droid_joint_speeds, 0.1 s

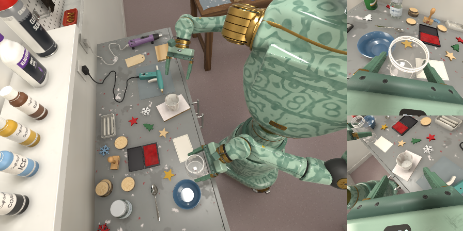R joints -54 3 74 133 -116 92 -84, 114 -470 157, 66 14 -73, 21 -98 0, 94. L joints 39 -1 -81 85 7 -57 -112, 420 -196 60, 62 -58 -53, -69 -72 -1, 96. Torso joints 418. Camera 568 -83 833, -34 -36 -87, -55 82 -12

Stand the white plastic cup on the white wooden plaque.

[0.01, 0.01, -0.01, 0.00, -0.01, 0.00, 0.01, 0.15, -0.43, -0.11, 0.50, -0.02, -0.09, 0.11, -0.66, 0.13, 0.002]
